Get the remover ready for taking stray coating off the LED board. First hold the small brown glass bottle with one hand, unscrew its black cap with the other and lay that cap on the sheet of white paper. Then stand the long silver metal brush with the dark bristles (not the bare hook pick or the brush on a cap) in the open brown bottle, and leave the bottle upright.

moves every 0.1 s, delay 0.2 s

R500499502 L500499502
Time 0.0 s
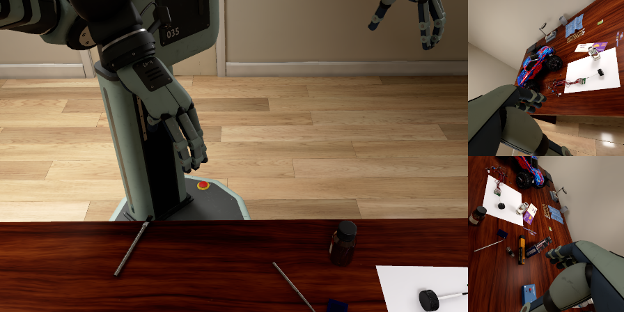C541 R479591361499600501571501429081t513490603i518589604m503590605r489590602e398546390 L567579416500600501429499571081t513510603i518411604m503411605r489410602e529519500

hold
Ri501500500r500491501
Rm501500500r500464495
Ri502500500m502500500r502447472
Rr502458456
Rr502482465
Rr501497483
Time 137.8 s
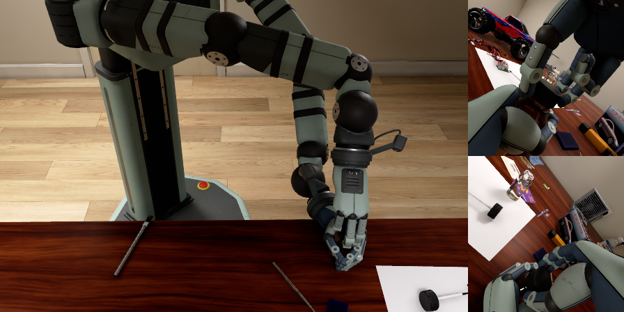C541 R548645368499600500487500401034t513516605i520562606m505563606r492534555e495583424 L545656359466510406406500534000t514463597i517459603m504466598r490463600e538614469

Rt500505499i500497499m500498499
Rt501513497i500495498m500496498r500500498
Rt501519496i499494498m500495498
R495500500500497500500i499493498r500500497
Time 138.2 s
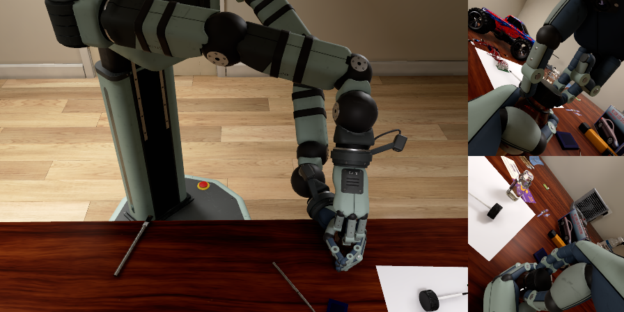C541 R548645368499600500487500401027t513516605i520556606m505557605r492534555e495583424 L545656359467510406406500534000t514463597i517459603m504466598r490463600e538614469

R496499500500491500500m500494498
R497498501500487500500t501516496r500500498
R498498501500486500500r500500498e486474478
R498498502500486499500t500516496r500500498
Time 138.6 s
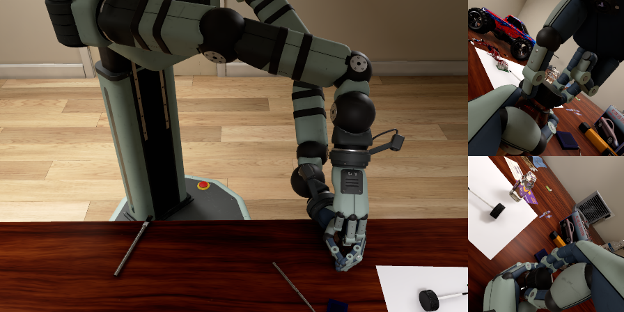C541 R548646368499600500493500400025t513519605i520556605m505557605r492534552e493579419 L544656359466510406406500534000t514463597i517459603m504466598r490463600e538614468

R498498502500486500500
R498498501500486500500i499492498r500500498
R499498501500477500500
R499498501500463500500
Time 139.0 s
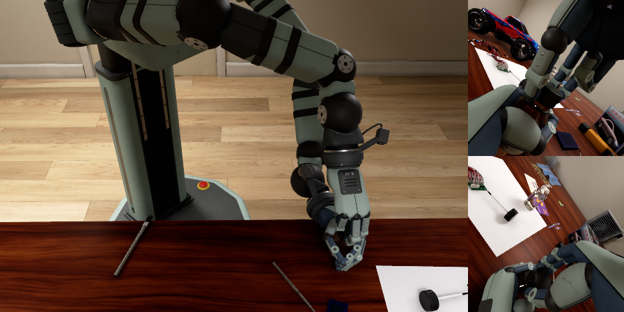C541 R548645368499600500514500401025t514519604i520556605m505557605r492534550e487568410 L544656359467510406406500533000t514463597i517459603m504466598r490463600e538614468

R498497501500454500500r500501499e463482465
R497497501501451499500
R498497501501451499500
R499497501500451500500t499514497r500501499
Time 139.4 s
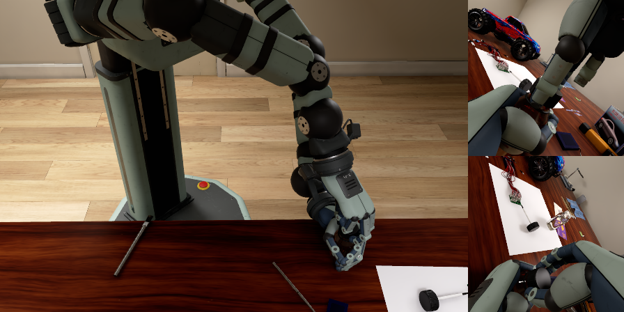C541 R548645369499600499558500419025t514519604i520557605m505557605r492534549e475560399 L544656359467510406406500533000t514463597i517459603m504466598r490463600e538614468

R499498501500452500500
R499498501500451500500
R498498501500451500500
R498498500500451500500
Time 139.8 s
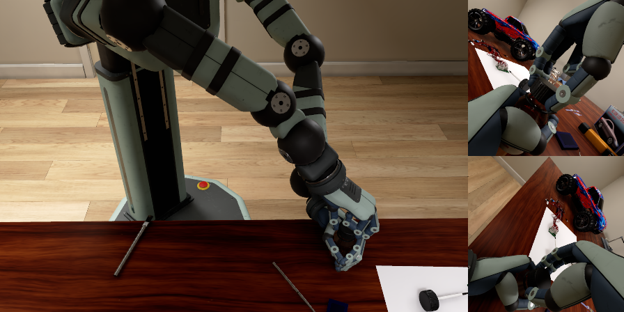C541 R548645369499600500597501477025t514520605i520557606m505558605r492535547e465560390 L544656359467510406406500533000t514463597i517459603m504466598r490463600e538614468

R498498500499459500500
R498499501499471500500
R498499501500478500500
R498499501500479500500
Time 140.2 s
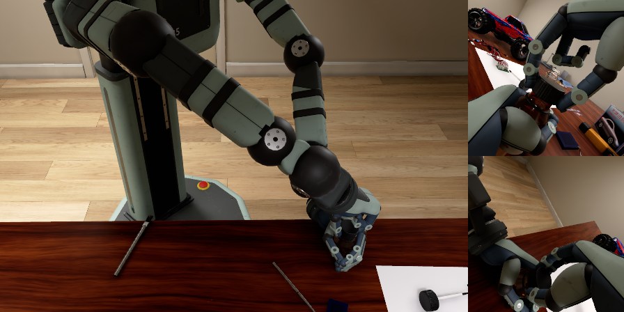C541 R547645368499600500591501542025t513520605i520557605m505558605r492535547e468570390 L544657359467510406406500533000t514463597i517459603m504466598r490463600e538614468

R498500500500481500500e519541517
R498500501500488500500
R497499502
hold
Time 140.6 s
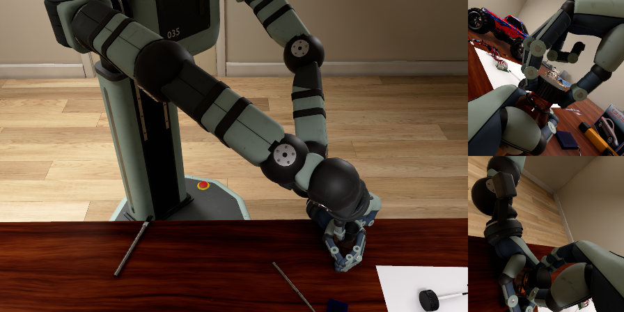C541 R548645368500600500573500569025t513520605i520557606m506558605r492535547e474583393 L544656359467510406406500534000t514463597i517459603m504466598r490463600e538614468

hold
R497497502 Lt505477487i498522487r500503498
R498495502
R498495502
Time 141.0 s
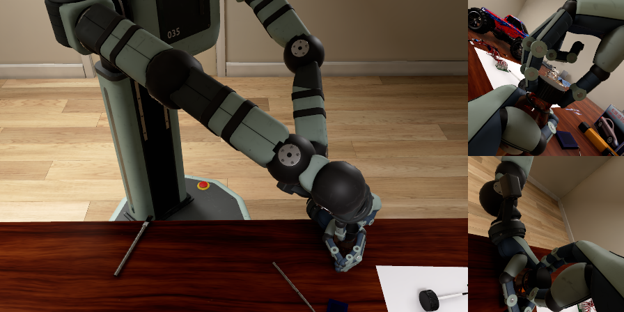C541 R547645368500600500570500572025t513520605i520557606m506558605r492535547e476586395 L544656359466510406406500534000t514463597i517459603m504466598r490463600e538614468

Lr501501500
hold
hold
R498490501500506500500
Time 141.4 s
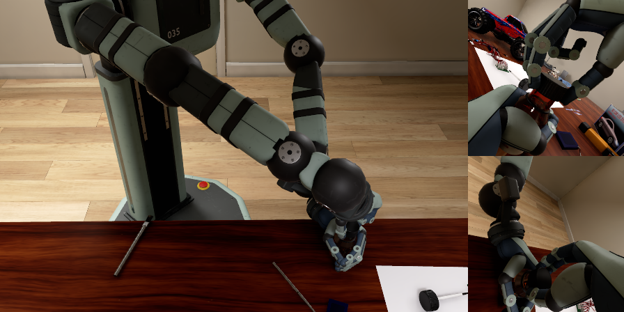C541 R548643368500600500570500572025t512520605i520557606m506558605r492535547e475584394 L544656359466510406406500534000t514463597i517459603m504466598r490464599e538614468

R499482501500512499500
R501483500499516499500t502514496i498491498m500492497r500501499
R504490500500517499500
R506494498500518499500
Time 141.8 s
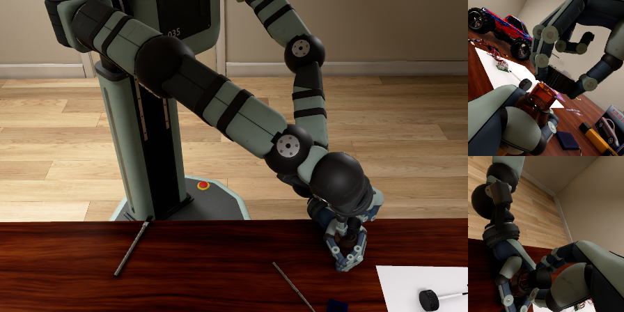C541 R548640368500600500576500565025t512520605i520556605m506558605r492535547e472577392 L545657359467510406406500534000t514463597i517459603m504466598r491464599e538614469

R507496497500519498500
R507498498500519498500
R507499498500519499500
R508499497500518499500
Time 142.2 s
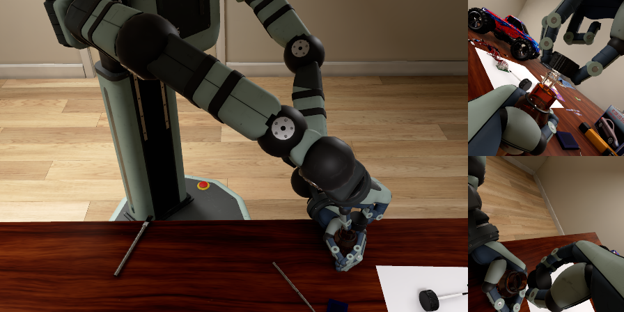C541 R550637367502600500590499543025t513519604i520556606m506557605r492536546e468569390 L545657359466510406406500534000t514463597i517459603m504466598r491464599e538614469

R508500497500518498500
R509501497500519498500
R510502496500519499500
R510503496500518499500
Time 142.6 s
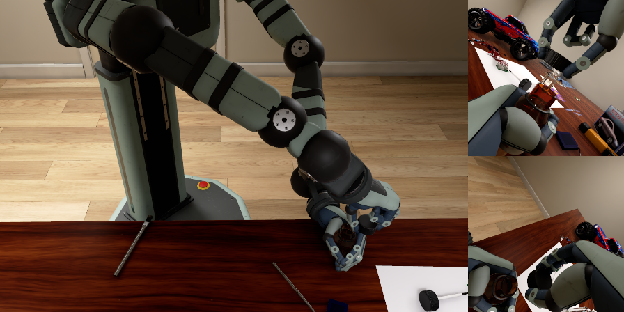C541 R554638365504600499598497517025t513519604i520556606m506557605r492536546e467567390 L544656359466510406406500534000t514463597i517459603m504466598r491464599e538614469

R510504495500518499500
R511505495500519499500
R512506495500519498500
R512506495500518498500
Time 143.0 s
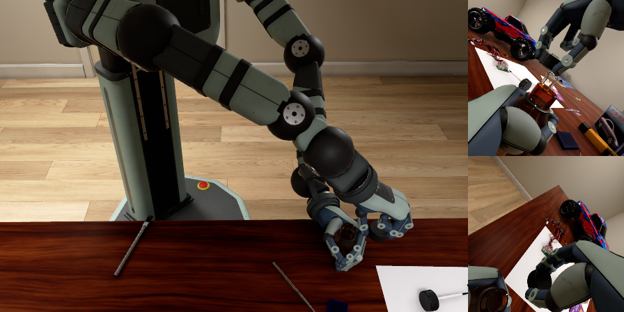C541 R558639362505600499599495489025t513519604i520556606m506557605r492536546e470567392 L544656359466510406406500534000t514463597i517459603m504466598r491464599e538614469

R512506494500518499500
R512507494499519499500
R511510495499518499500
R509518496500515499500
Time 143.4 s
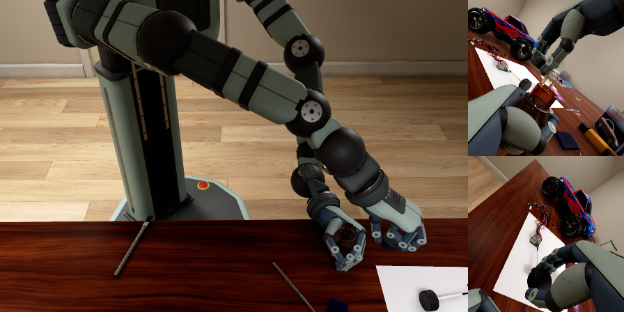C541 R564642359506600497592493462025t513519604i520556606m506557605r492536546e476572396 L544656359467510406406500534000t514463597i517459603m504466598r491464599e538614469

R506526497500512499500
R502528499
R499525501499502500500
R497521502
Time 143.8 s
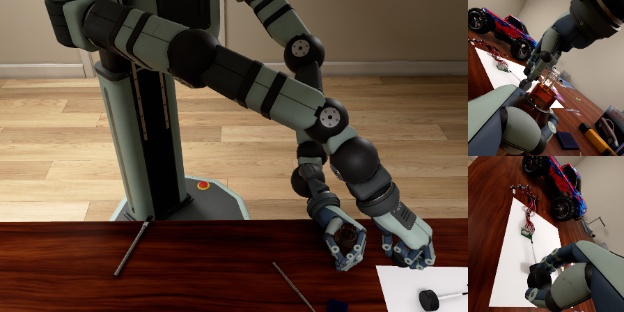C541 R569650356507600496581492442025t513519604i520556606m506557605r492536546e484584404 L545656359467510406406500534000t514463597i517459603m504466598r491464599e538614469

R498516503
R498511502
R497508503
R497505503
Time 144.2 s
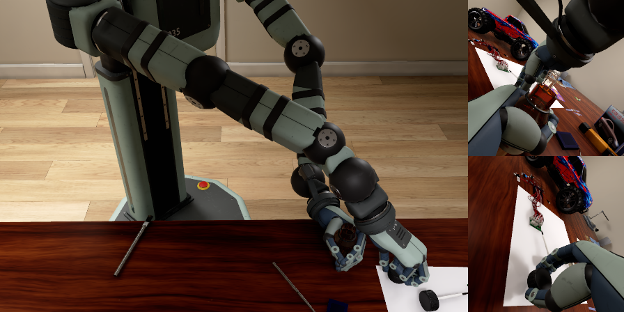C541 R569660356507600495580492441025t513519604i520556606m506557605r492536546e487598411 L545656359466510406406500534000t514463597i517459603m504466598r491464599e538614469

hold
hold
hold
R496500502
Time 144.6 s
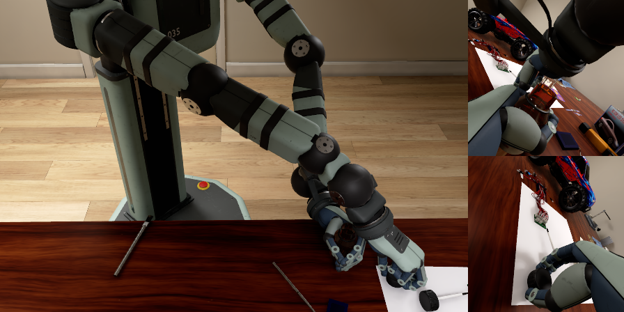C541 R569663356507600495580492441025t513519604i520556606m506557605r492536546e486601411 L545656359466510406406500534000t514463597i517459603m504466598r491464599e538614469

R496502502
hold
hold
hold
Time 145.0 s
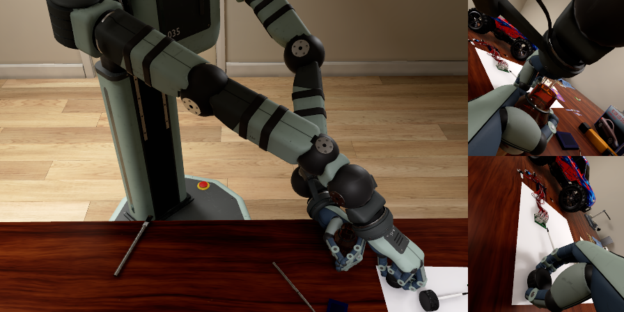C541 R569663356507600495580491441025t513519604i520556606m506557605r492536546e486601411 L545656359466510406406500534000t514463597i517459603m504466598r491464599e538614469

Rt501514497i499493498m499494498r500500501
Rt500506499i500499499m499500499r500499504
Rt500497500i500506500m500506500r500498508
Rt500494500i500508500m500507500r500499506
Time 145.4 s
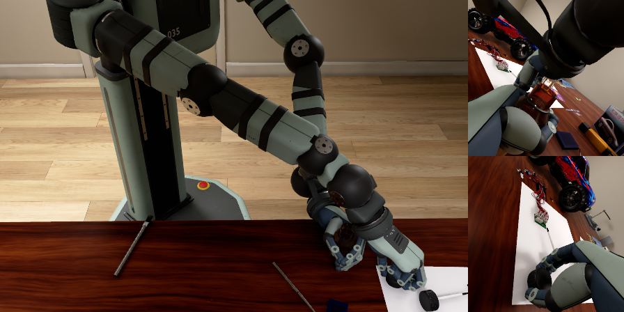C541 R569663356507600495580492441025t513519604i520556606m506557605r492536547e486601411 L544656359466510406406500534000t514463597i517459603m504466598r491464599e538614469

Rt500493500i500508499m500506500r500499504
Rt500492500i500504499r500499502
Ri500501500m500501500
Rt500493501
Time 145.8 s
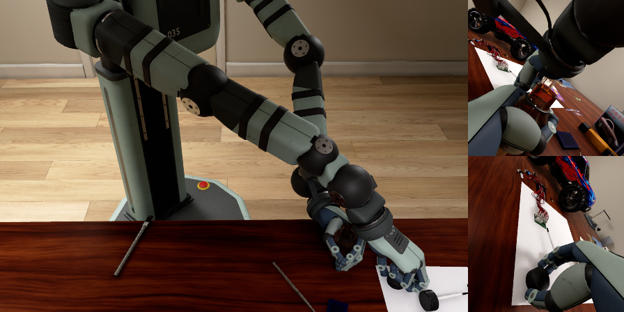C541 R569663356507600495580491441034t513518604i520564605m505564605r492535554e486601411 L544656359466510406406500534000t514463597i517459603m504466598r491464599e538614469

Rt500494501
R497500502t500494501e498497496
R496496502e501486493
R496490502e501475494
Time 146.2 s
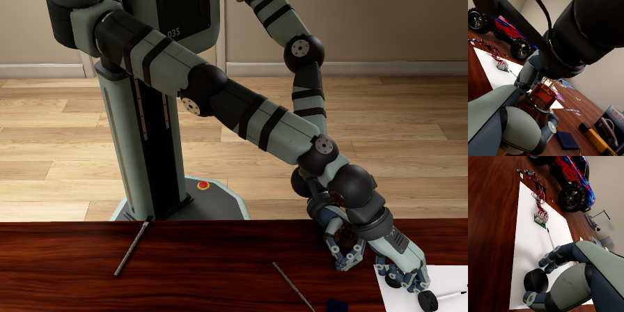C541 R569663356507600495580491441039t513514604i520565605m505565605r492534555e486601411 L544656359466510406406500534000t514463597i517459603m504466598r491464599e538614469

R498477503t499499500e501466494
R497463503t500503500
R495453504
R492448506t500503500
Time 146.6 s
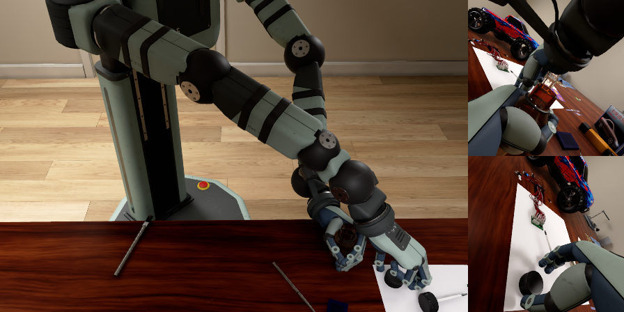C541 R569659356507600495580492441043t513510605i520565605m505565605r492534555e486590408 L545656359467510406406500534000t514463597i517459603m504466598r491464599e538614469

R491457506
R494478505
hold
hold
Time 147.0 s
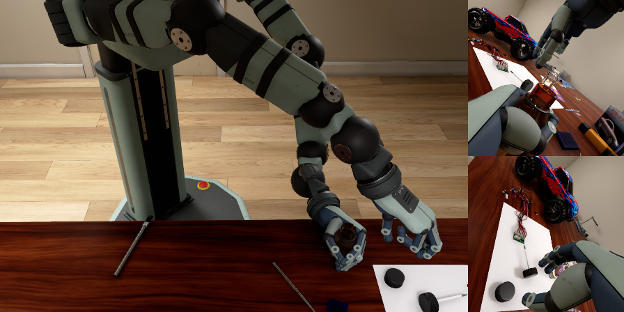C541 R567639358507600494580491441040t513513605i520565605m505565605r492534555e484567407 L544656359466510406406500534000t514463597i517459603m504466598r491464599e538614469

hold
hold
hold
R498498501
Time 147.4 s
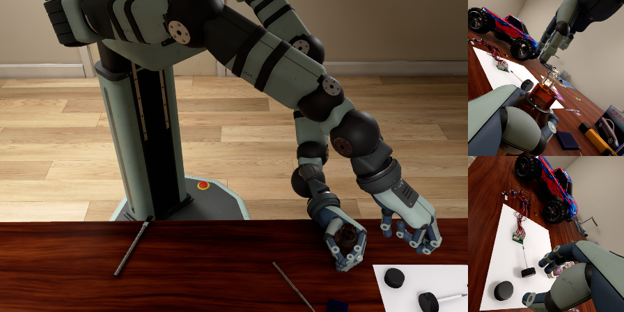C541 R567638358507600495580492441040t513513605i520565605m505565605r492534555e484566407 L545657359466510406406500534000t514463597i517459603m504466598r491464599e538614469

hold
hold
hold
Ri500501500m500499500
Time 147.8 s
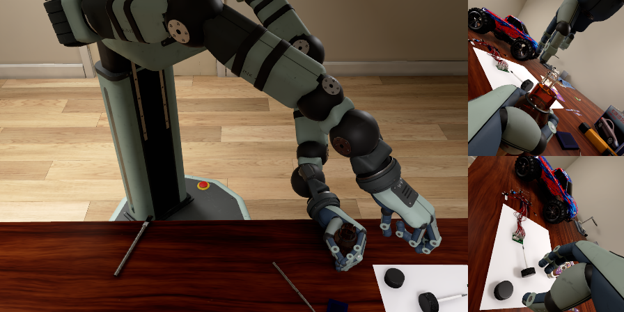C541 R567638358506600495580492441040t513513605i520565605m505565605r492534555e484566407 L545656359466510406406500534000t514463597i517459603m504466598r491464599e538614469

Rt500495500i499507501m499492497
Rt500486501i496516501m499477482
Rt500480499i495520499m500475469
Rt500482498i494516497m501483466
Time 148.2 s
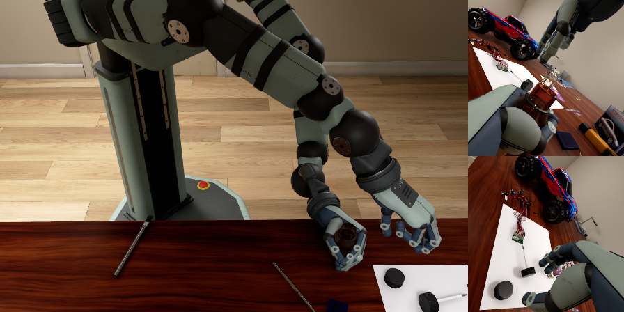C541 R567638358506600495580492441040t513512605i520567606m505563604r492534555e484566407 L545656359466510406406500534000t514463597i517459603m504466598r491464599e538614469

Rm501495479
Rm500498491
Rm500499495 Li498522487
Lt504478487i498521488
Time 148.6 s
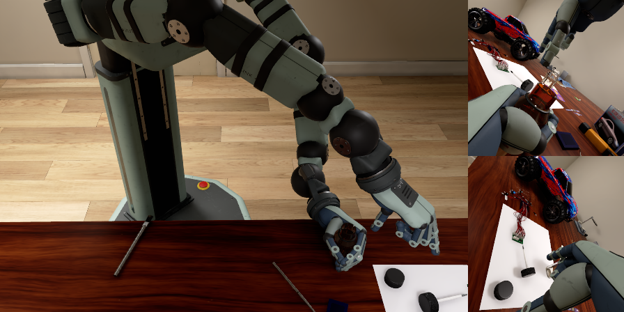C541 R567638358506600495580492441060t512491604i513588604m505538568r492534555e484566407 L545656359466510406406500534000t514463597i517459603m504466598r491464599e538614469

R489497502501499500500t500507501i500497501 Li498522486
R472494503501497501500t500510499i500493502
R457490503501496502500t500512493i500491498
R449489504502496503500t500511488i500490493
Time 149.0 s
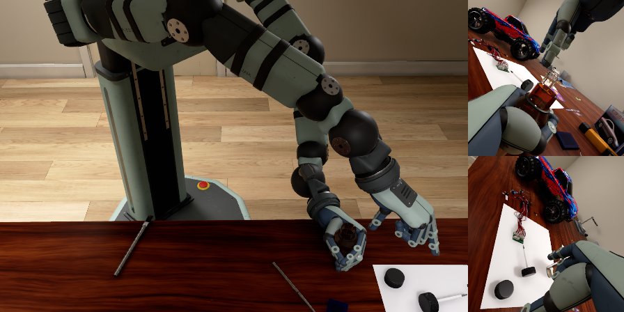C541 R565638358506600496580492441059t513491604i513589604m505537563r492534555e483564406 L545657359466510406406500534000t514463597i517459603m504466598r491464599e538614469

R446489505502496503500t500510488i500490489
R446490505502496503500t500510493i500491489
R447492504502496503500t501510497i501491493e465475490
R447494504501495503500t501510499i501491497
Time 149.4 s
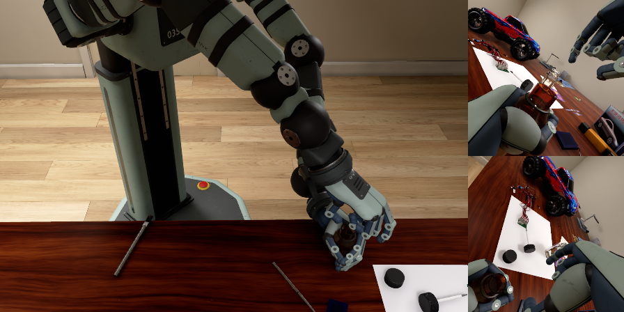C541 R545634359503600498584496446036t513507594i513574598m505537563r492534555e470546403 L544656359466510406406500534000t514463597i517459602m504466598r491464599e538614469

R446496504501495502500t501504499i501490499
R446497504501496501500i500495500
R445498504500496501500t500502500i500495500
R445498504500496501500t500501500i501496500
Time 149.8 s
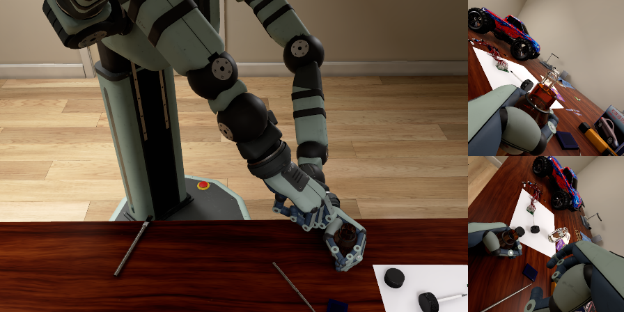C541 R522632361500600499587500451019t514518591i514562592m505537563r492534555e454535400 L544656359466510406406500534000t514463597i517459602m504466598r491464599e538614469

R446500504500496500500t500502500
R446501504500495500500t500503500
R446503504500495501500t500501499i500498499
R446506504500496501500t501507498i501492497m500500498r500500499
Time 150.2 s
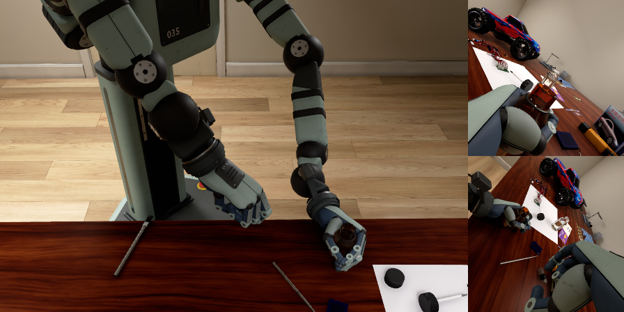C541 R498631362500600500590500456015t514519590i515557592m505537563r492534555e437530398 L544656359466510406406500534000t514463597i517459602m504466598r491464599e538614469

R447509505500496500500t500501500i499500500m501500500r500500501
R448510505500496500500t500503500i500498500m500500499r499500500
R447512505500495501500t500498501i499504501m500500501r500500501e470505501
R447513505500495501500e486503501
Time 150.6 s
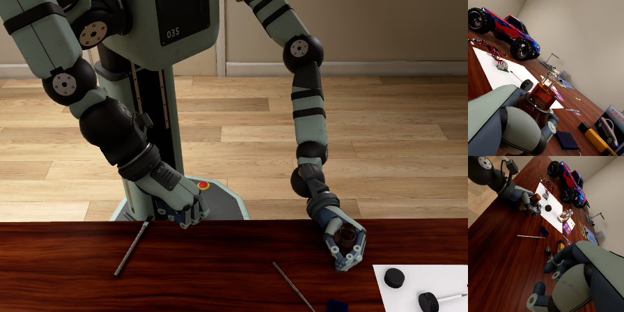C541 R475634364500600500593500463008t514524589i515552590m505537561r492534555e418529398 L544656359466510406406500534000t514463597i517459602m504466598r491464599e538614469

R450516504500496500500e501505495
R456523503500497500500e502513487
R468530502500497501500
R484533501
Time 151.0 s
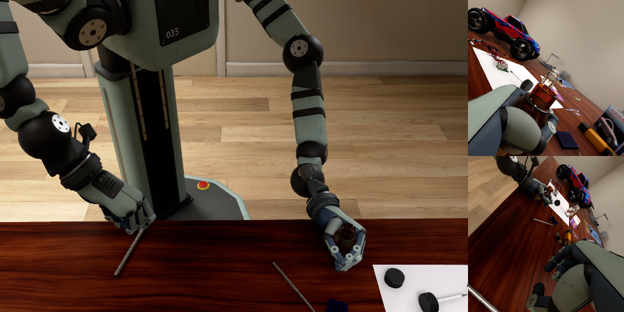C541 R453640366500600500595500469011t514523590i514556591m505536562r492534556e411531398 L544656359466510406406500534000t514463597i517459602m504466598r491464599e538614469

R495526501
R500512502
hold
hold
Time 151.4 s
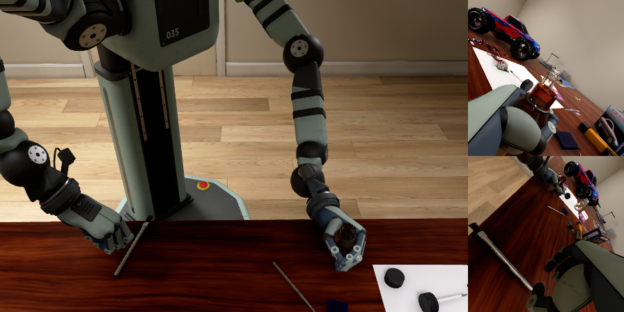C541 R444653366499600500596501472011t514522590i514556591m505536562r492534556e409540390 L544656359466510406406500534000t514463597i517459602m504466598r491464599e538614469

hold
hold
hold
R501500500
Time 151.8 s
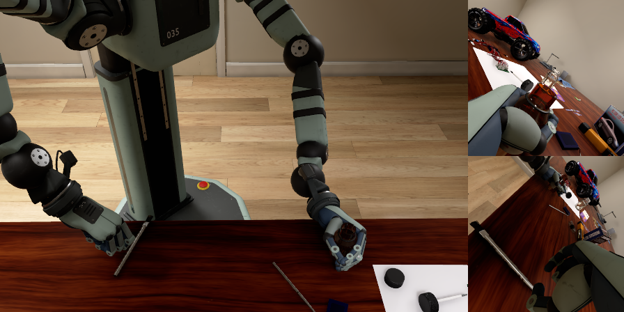C541 R444653366499600500596501472011t514522590i514556591m505536562r492534556e409541390 L544656359467510406406500534000t514463597i517459602m504466598r491464599e538614469

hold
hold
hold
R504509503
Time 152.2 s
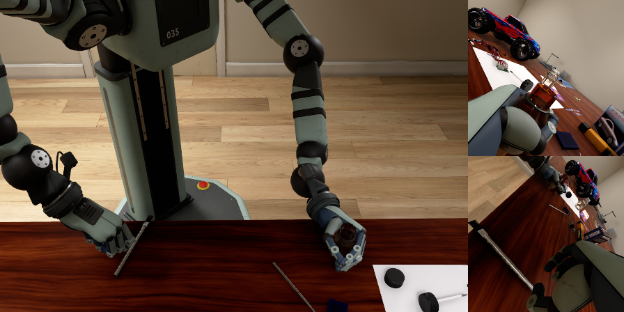C541 R445654366499600500596501472011t514522590i514556591m505536562r492534556e409541390 L544656359466510406406500534000t514463597i517459602m504466598r491464599e538614469

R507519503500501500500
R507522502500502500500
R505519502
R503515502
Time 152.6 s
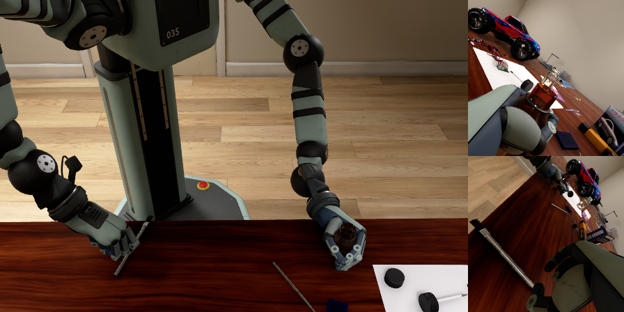C541 R446658366499600500596501471011t514522590i514556591m505536562r492534556e409545387 L544656359467510406406500534000t514463597i517459602m504466598r491464599e538614469

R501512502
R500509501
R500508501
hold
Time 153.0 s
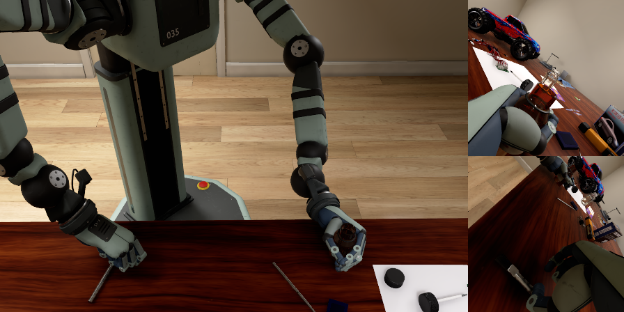C541 R448665366499600500595501470011t514522590i514556591m505536562r492534556e409551383 L544656359466510406406500534000t514463597i517459602m504466598r491464599e538614469

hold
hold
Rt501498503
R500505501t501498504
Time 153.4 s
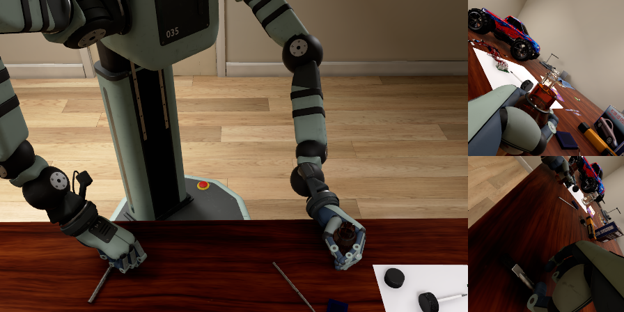C541 R448666367499600500595501470010t514524588i514556591m505536562r492534556e409552383 L544656359466510406406500534000t514463597i517459602m504466598r491464599e538614468

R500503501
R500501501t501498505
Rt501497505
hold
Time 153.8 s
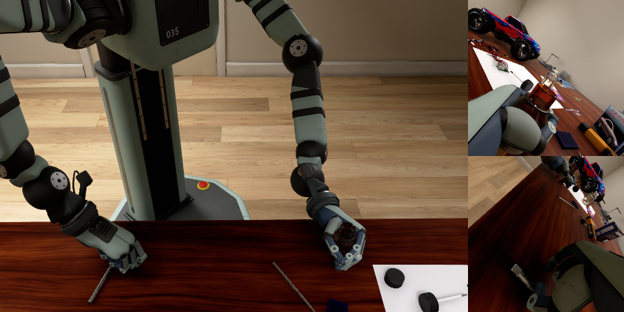C541 R448666366499600500595501470010t514523589i514556591m505536562r492534556e409552383 L544656359466510406406500534000t514463597i517459602m504466598r491464599e538614468

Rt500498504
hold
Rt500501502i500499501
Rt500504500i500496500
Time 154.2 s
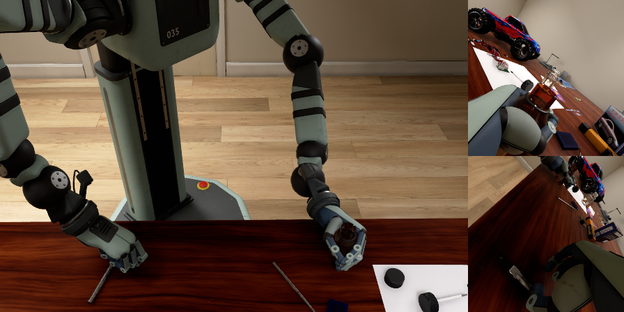C541 R448665366499600500595501470011t514522591i514556591m505536562r492534556e409552383 L544656359467510406406500534000t514463597i517459602m504466598r491464599e538614469

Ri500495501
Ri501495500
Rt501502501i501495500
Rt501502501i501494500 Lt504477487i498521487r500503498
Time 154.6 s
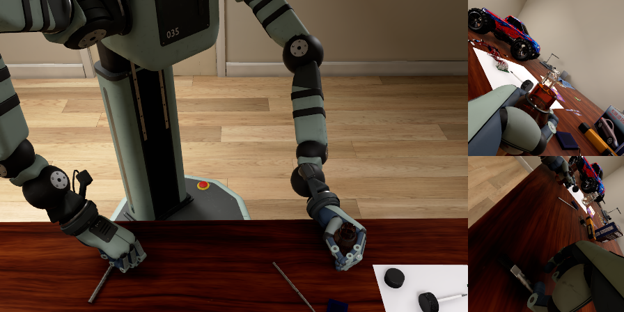C541 R448665367499600500595501470007t514525590i515553592m505536562r492534556e409552383 L544656359467510406406500534000t514463597i517459602m504466598r491464599e538614469

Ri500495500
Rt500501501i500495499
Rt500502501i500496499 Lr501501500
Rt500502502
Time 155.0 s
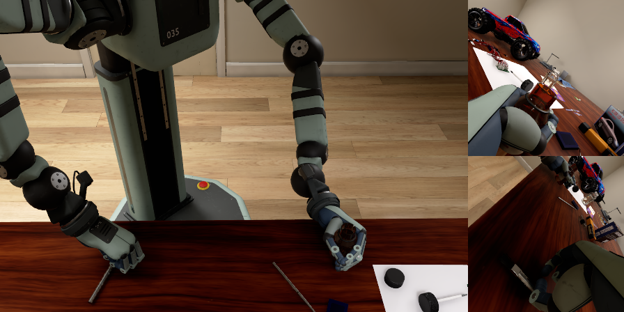C541 R448666366499600500595501470000t515529589i516547592m505536562r492534556e409552383 L544656359466510406406500534000t514463597i517459602m504466598r490464599e538614469

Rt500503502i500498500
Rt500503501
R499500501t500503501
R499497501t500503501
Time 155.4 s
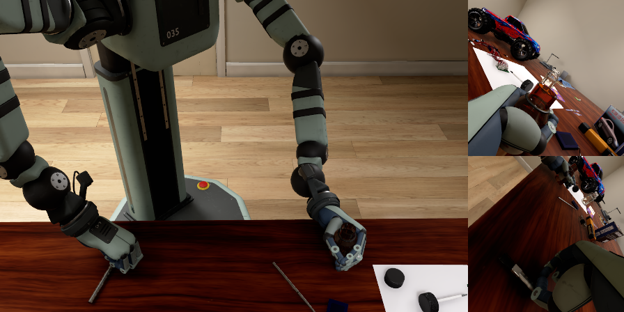C541 R448666366499600500595501470000t514532590i516543592m505536562r492534556e409552383 L544656359467510406406500534000t514463597i517459602m504466598r491463599e538614469

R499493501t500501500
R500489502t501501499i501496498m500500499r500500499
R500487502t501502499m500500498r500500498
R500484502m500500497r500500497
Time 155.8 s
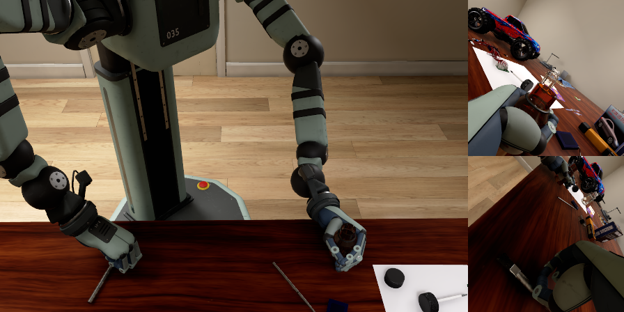C541 R448665366499600500595501470000t514534591i516544592m505536562r492534556e409551384 L544656359466510406406500534000t514463597i517459602m504466598r491463599e538614469

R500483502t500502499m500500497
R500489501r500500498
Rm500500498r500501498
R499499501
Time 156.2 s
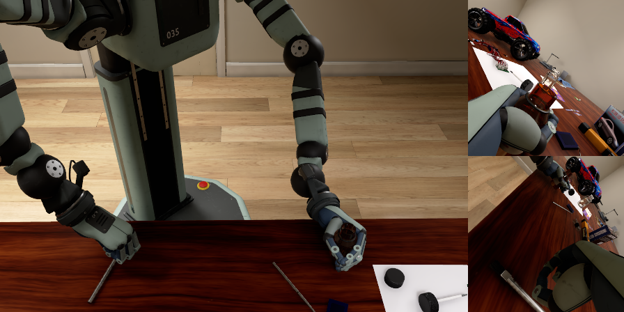C541 R448659367499600500595501470000t515534591i516542592m505537559r492534553e410545386 L544656359466510406406500534000t514463597i517459602m504466598r491463599e538614469

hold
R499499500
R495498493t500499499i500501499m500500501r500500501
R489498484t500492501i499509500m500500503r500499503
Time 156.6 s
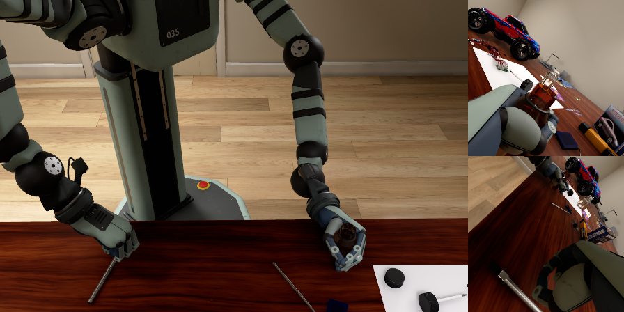C541 R448658366499600500595501470000t514534590i516542592m505537558r492535551e410544387 L544656359466510406406500534000t514463597i517459602m504466598r491463599e538614469

R486497479t500489501i498514500m500500505r500499504
R485497479500499500500
R487497481t500495500
R490498485
